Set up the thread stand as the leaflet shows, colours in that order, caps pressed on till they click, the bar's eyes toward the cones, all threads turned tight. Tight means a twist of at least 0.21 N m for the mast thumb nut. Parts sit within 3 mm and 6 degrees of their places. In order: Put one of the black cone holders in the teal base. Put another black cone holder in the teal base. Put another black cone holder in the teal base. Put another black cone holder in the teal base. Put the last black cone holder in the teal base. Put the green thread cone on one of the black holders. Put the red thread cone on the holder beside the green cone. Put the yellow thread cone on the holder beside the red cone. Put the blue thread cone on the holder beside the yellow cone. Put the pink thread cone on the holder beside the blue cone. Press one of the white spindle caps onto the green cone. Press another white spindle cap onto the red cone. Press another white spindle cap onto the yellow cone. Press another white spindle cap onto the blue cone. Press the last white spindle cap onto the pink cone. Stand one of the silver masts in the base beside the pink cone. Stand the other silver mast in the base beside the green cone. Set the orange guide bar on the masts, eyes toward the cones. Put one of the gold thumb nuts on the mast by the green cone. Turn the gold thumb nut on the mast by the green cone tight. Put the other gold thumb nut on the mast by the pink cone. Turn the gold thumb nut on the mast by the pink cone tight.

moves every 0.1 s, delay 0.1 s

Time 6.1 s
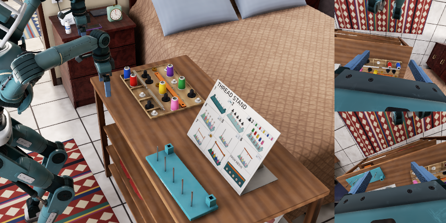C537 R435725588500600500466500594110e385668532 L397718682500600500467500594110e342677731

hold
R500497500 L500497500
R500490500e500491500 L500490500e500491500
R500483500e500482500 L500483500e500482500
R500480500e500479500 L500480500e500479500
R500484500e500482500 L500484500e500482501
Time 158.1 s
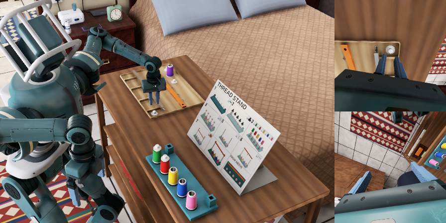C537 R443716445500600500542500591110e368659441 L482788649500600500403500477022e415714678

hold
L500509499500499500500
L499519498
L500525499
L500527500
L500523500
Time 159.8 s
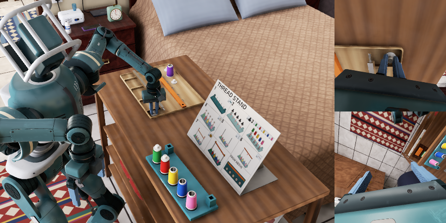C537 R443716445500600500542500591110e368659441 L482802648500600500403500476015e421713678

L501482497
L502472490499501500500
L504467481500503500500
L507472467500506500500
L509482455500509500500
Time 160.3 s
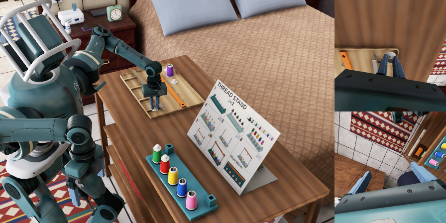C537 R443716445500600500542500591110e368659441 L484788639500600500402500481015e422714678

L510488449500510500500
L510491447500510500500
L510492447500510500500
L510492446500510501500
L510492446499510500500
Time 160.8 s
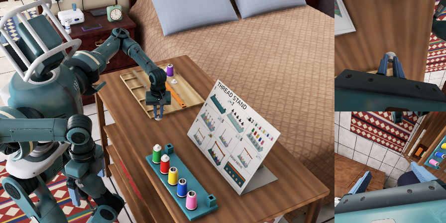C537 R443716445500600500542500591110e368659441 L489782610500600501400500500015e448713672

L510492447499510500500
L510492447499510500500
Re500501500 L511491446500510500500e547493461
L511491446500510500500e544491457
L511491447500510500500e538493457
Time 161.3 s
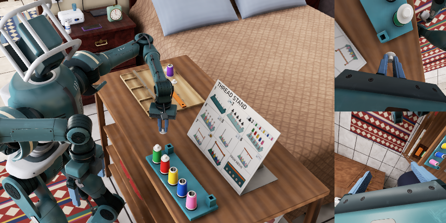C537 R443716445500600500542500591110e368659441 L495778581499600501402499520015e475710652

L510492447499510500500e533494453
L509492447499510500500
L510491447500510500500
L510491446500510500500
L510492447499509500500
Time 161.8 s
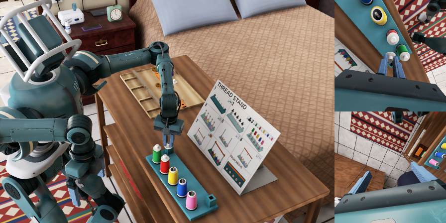C537 R443716445500600500542500591110e368659441 L500773551499600502408498538015e491708624

L509493450499509499500
L507496459500508499500e506495461
L506500471500507500500
L504506483499505500500
L502511493499503500500
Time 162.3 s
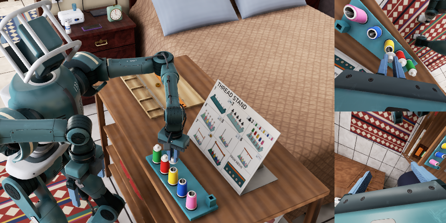C537 R443716445500600500542500591110e368659441 L503772531499600501414499551015e494707605

L501509498500502500500
L500503500
hold
hold
hold
hold
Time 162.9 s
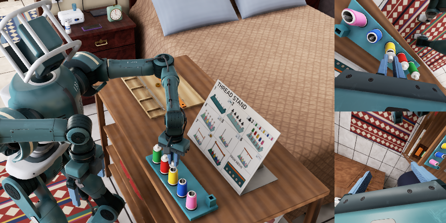C537 R443716445500600500542500591110e368659441 L504774531499600501415499552015e494709604

L500502500
L500504500500500499500
L500504500
L500504500
L500505500
L500506500
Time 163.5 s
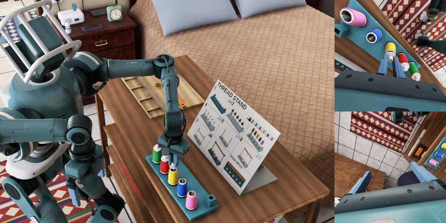C537 R443716445500600500542500591110e368659441 L504776531500600501415500552015e494710604

L500506500
L500505500
L500505500
L500506500
L500507501500500500500
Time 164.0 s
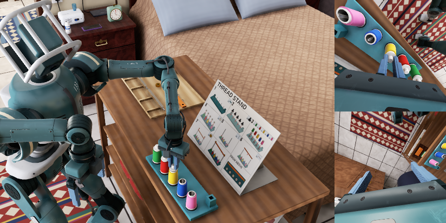C537 R443716445500600500542500591110e368659441 L504779531500600501415500552015e494711604

L500506501
L500506501
L500508501
L500511501
L500513501
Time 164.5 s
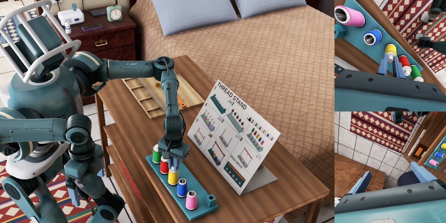C537 R443716445500600500542500591110e368659441 L504780531501600500415501552015e494712604

L501501500500500500500
L500501500
L500501500
hold
hold
hold
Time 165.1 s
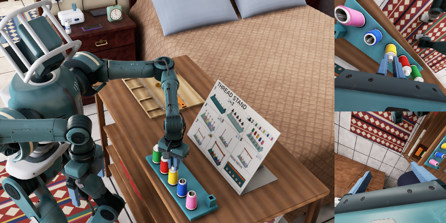C537 R443716445500600500542500591110e368659441 L504780531501600500415501552015e494712604

hold
L499503501
L499505501
L499508501
L500510501501500501500
L500513501
L500515501
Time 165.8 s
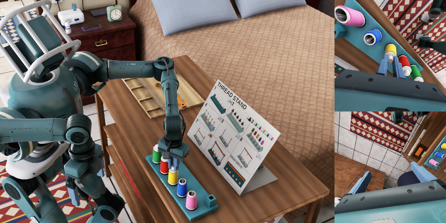C537 R443716445500600500542500591110e368659441 L504780531501600501415501552015e494712604

L499517501
L499519501
L499521501
L501501500500500500500
hold
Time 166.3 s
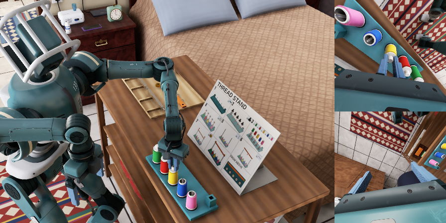C537 R443717445500600500542500591110e368660441 L504781531501600501415500552015e494713604

L500501500500500500500
hold
hold
hold
L500501501500500500513
hold
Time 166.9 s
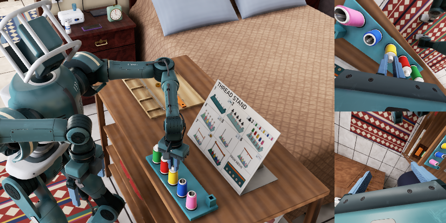C537 R443716445500600500542500591110e368659441 L504781531501600500415501552016e494713604

hold
hold
hold
L499493501
L499484503
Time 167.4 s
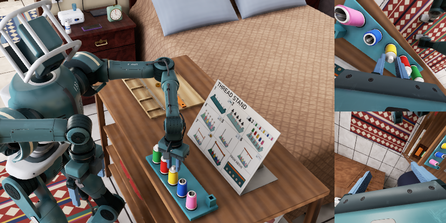C537 R443716445500600500542500591110e368659441 L504780531501600501415500552028e494712605

L500477510
L500477520501500500500
L501485534502501499500
L501496546502501499500e492494541
L500503553503500499500e489497545
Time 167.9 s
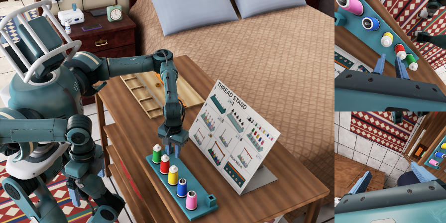C537 R443716445500600500542500591110e368660441 L504771549503600503415501553028e492708619

L500504555503500499500e486501545
L500505555503501499500e482502546
L500506555503501499500e478502546
L500505555503500498500
L500504555503500498500
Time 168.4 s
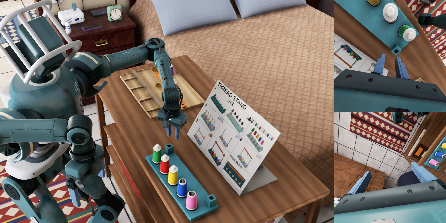C537 R443716445500600500542500591110e368660441 L504774576505600507415501553028e481709644

L500505555503500499500
L500505555503500499500
L500505555503501499500
L500505555503501499500
L500504555503500499500
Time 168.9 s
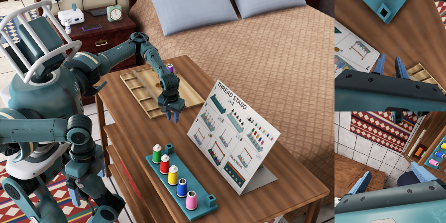C537 R443716445500600500542500591110e368660441 L504776607508599512416500554028e461713665

L501504555503500498500
L501505555503500498500
L500505555503500499500
L500504554503501499500
L500504555503501498500e465505510
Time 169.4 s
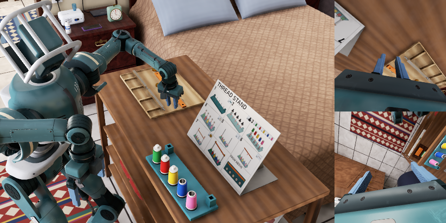C537 R443716445500600500542500591110e368660441 L504779637511598517416500555028e440715675

L500505555503500498500e468506508
L500505554502500498500e473505505
L500505555503501499500e477501504
L500504555503501499500e480500503
L500504555503500498500e483501502
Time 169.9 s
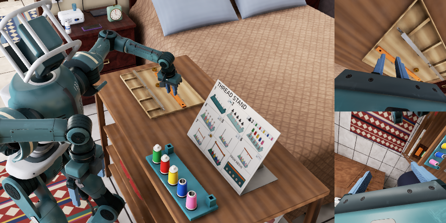C537 R443716445500600500542500591110e368660441 L504782668514597521417500556028e425717678

L500504555503500498500e486502501
L500504554e492503500
R500501500 L501505554503500499500
L500505554503500498500
L500504553503501498500
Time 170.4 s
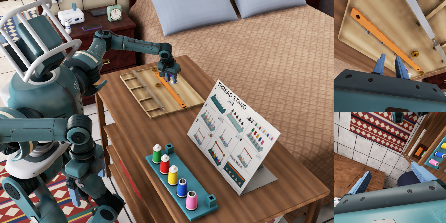C537 R443716445500600500542500591110e368659441 L505784699517595525417500556028e421718678

L500504547
L501504538502500499500e506504499
L502506525502500499500
L502508514
L502506506
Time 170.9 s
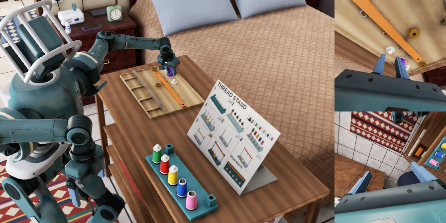C537 R443716445500600500542500591110e368659441 L505787717518594528417500556028e425719678

L501502501
hold
hold
hold
L502508503501500499500
L504517506
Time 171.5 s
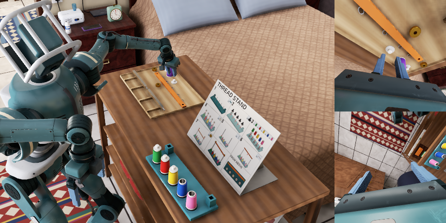C537 R443716445500600500542500591110e368659441 L505789718519594529417500556028e426719678

L505524507
L506527508
L505522507
L503513504
L501506502
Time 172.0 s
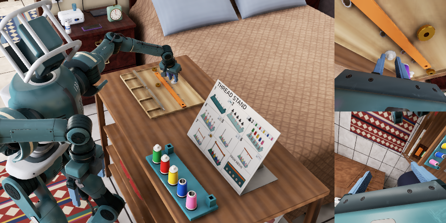C537 R443716445500600500542500591110e368659441 L508800721519594529417500556028e434720676

hold
hold
L500500500499500500472
hold
hold
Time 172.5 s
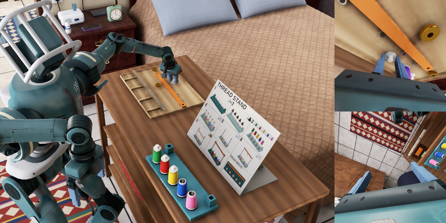C537 R443716445500600500542500591110e368659441 L508801722520594528417500556018e435720676

hold
hold
hold
L500491499
L500482497
L500473490
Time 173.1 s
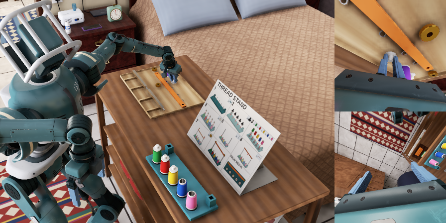C537 R443716445500600500542500591110e368659441 L508799721520594528417500556015e433719677

L500469481
L501474467e482498503
L501484455e485500502
L502491448e489500501
L501494446500499500500
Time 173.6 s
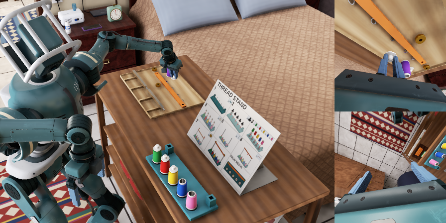C537 R443716445500600500542500591110e368659441 L508786704520594528417500556015e424718678

L502496445
L502496445
L502496445
L501496445e514501498
L501496446e518501497
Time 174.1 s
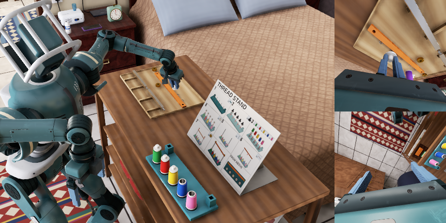C537 R443716445500600500542500591110e368659441 L509783674519594529417500556015e428717678

L502495445500499500500e523499496
L502495445
L501496445
L501496445
L501495446
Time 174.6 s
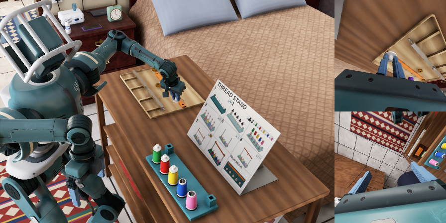C537 R443716445500600500542500591110e368659441 L509781643519594529416500555015e444715674

L501495446499499500500
L502496445
L502496445
Re500499500 L501495445e542491469
L501495445
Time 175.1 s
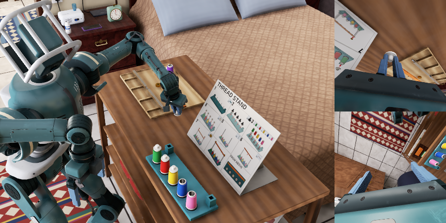C537 R443716445500600500542500591110e368659441 L510778610519594529416500554015e467712660

L502495446
L501496446
L501495445499499500500
L501495445e528495453
L501495445e524493451
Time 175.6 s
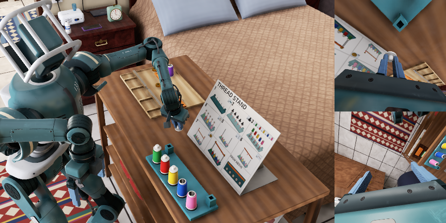C537 R443716445500600500542500591110e368659441 L510775583518594529415500553015e486709636

L502495445500500500500
L501495446
L501495446
L501495446
L501495445e504499446
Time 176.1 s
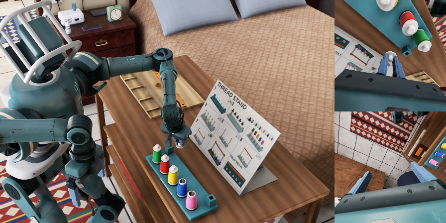C537 R443716445500600500542500591110e368660441 L511772552518594530415499553015e494708607

Re500499499 L501495445499500500500e499498446
L501496446499499500500e495499449
L502497449
L502498458
L500502470
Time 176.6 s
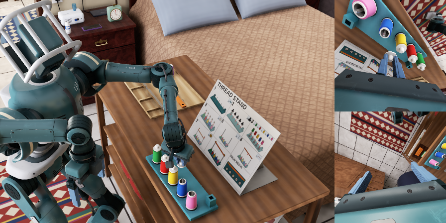C537 R443716445500600500542500591110e368659441 L512770523517594530414499552015e491709579

L501508483
L501512493
L500509498
hold
hold
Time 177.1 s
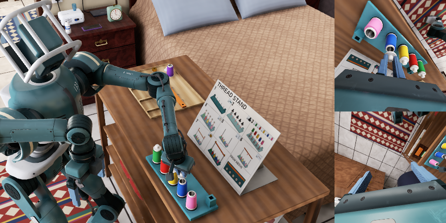C537 R443716445500600500542500591110e368659441 L512774516517594529415500552015e490712574

hold
hold
L501500500
L501502500
L501504499
L501505498
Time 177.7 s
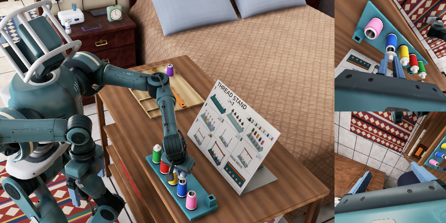C537 R443716445500600500542500591110e368659441 L512774516517594529415500552015e490712574

L501505499500500499500
L500505500
L500505500
L500506500
L500506500
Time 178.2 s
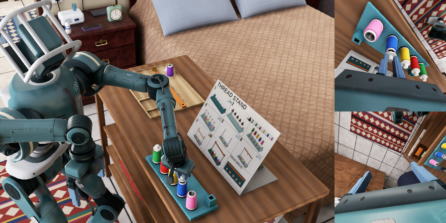C537 R443716445500600500542500591110e368659441 L512777516518594529415500552015e489714573

L500506500
L500506501
L500505501
L500505501
L500507500
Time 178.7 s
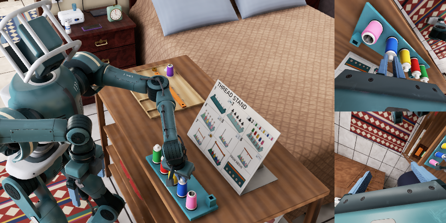C537 R443716445500600500542500591110e368659441 L512779516518594529415501552015e489715573

L500510500
L500512501
L500514501
L500516501
L500518501
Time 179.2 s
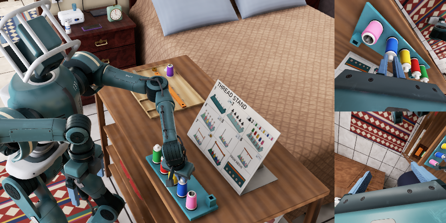C537 R443716445500600500542500591110e368659441 L512780515519594529414501552015e489715572

L500521501e499505501
Re500500500 L501502500500500501500e501500501
hold
hold
hold
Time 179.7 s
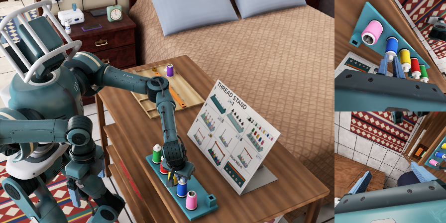C537 R443716445500600500542500591110e368660441 L512780515519594530414501552015e489715572

hold
hold
L501501500
hold
hold
hold
L500500500
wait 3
L500500500500500500513
hold
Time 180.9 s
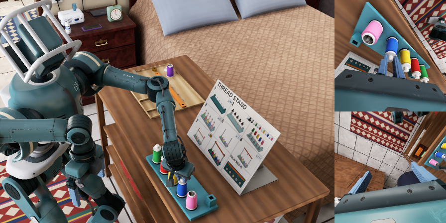C537 R443716445500600500542500591110e368659441 L512780515519594529415501552018e489715573

hold
hold
hold
L500493501500500501500
L500485503500500501494
L499478511
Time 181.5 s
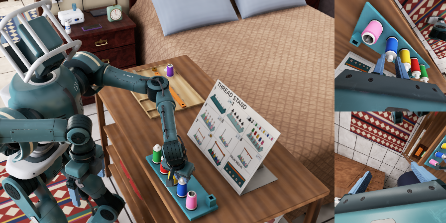C537 R443716445500600500542500591110e368659441 L512777516518594529415500552028e490714573

L498477521500501499500
L497485534501501499500
L496496545501501499500
L496502552502502499500e507494549
L495504554502502499500
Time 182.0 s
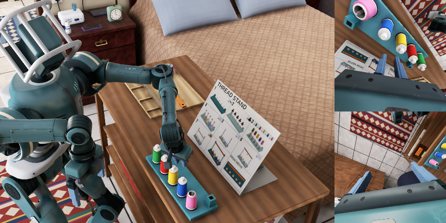C537 R443716445500600500542500591110e368660441 L510771536521593530416501554022e494709594

L495504554502501499500
L495504554502501499500
L495505555502502499500
L495505555502502499500e489498551
L495505554502502499500e485498550
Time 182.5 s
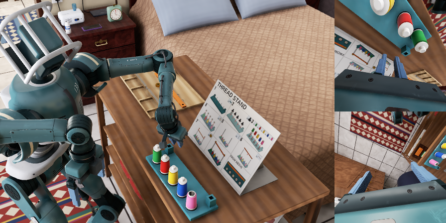C537 R443716445500600500542500591110e368660441 L508773564524592532418502557022e491709623

L495504554502501499500e481501549
R500501500 L495504554502501499500e477502548
L496504554502502499500
L495505554502502499500
L495505554502502499500
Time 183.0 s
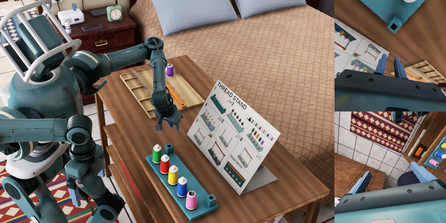C537 R443716445500600500542500591110e368659441 L505775594527590533420502560022e477710651

L495504554502501499500
L495504555502501499500
L495504555502502499500
L495504555502502499500e446510529
L495504554502501499500e445510524
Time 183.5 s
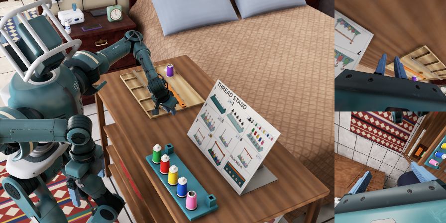C537 R443716445500600500542500591110e368659441 L503778624530589535422502563022e449714672

L495504554502501499500e445509519
L495504554502502498500e445506514
L494504554502502499500e449504509
L494504555502501499500e454500505
L495504555503501499500e460500502
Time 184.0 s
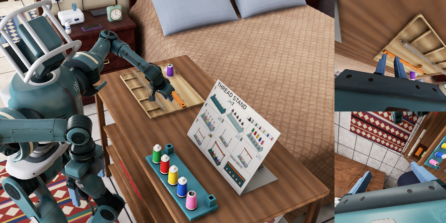C537 R443716445500600500542500591110e368660441 L500780654533587537424502565022e420717678

L495504554503502499500
L495504553502502499500
L495504554502502498500
L495504554e480501497
L495504554502501499500
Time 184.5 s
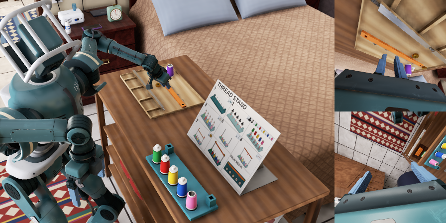C537 R443716445500600500542500591110e368659441 L497783684537584539426501568022e404716677

L494505554502502499500
L494504554502502499500
L495503553502502498500e499501500
L495504553e501504500
L495504554502501499500
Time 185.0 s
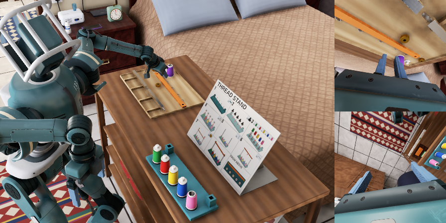C537 R443716445500600500542500591110e368659441 L494785717541582540428501570022e402716677

L495504553502502499500
L495504552502502499500
L496504546502502499500
L497504538502501499500
L500506526
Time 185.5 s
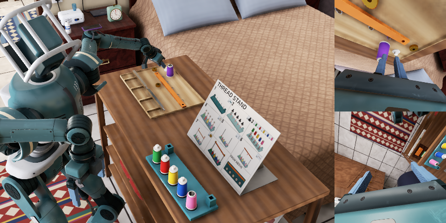C537 R443716445500600500542500591110e368659441 L492787742543580542431500572022e410720678

L503508514501501500500
L503506506
hold
hold
hold
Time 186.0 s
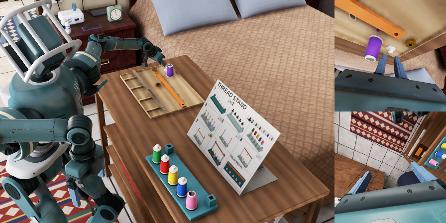C537 R443716445500600500542500591110e368659441 L493789748544579542431499573022e414722678

hold
L504507504
L508515509500500499500
L512521512
L513523512
L511518510
